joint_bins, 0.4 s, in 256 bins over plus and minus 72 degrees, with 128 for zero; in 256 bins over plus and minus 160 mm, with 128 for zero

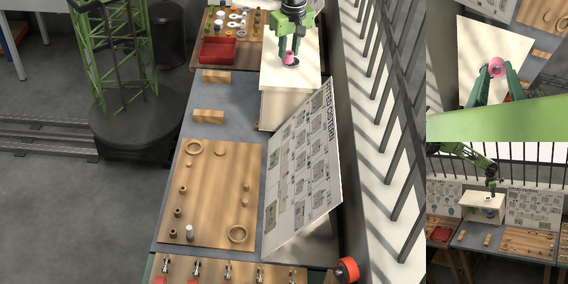R joints -7 46 91 0 43 19, 932 104 1065, 0 0 -100, -22 -98 0, 30. Torso joints 783. Base. Camera 1702 -682 1819, -58 39 -71, 58 82 -2

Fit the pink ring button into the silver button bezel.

123 127 133 128 124 133 51 128 128 128 128
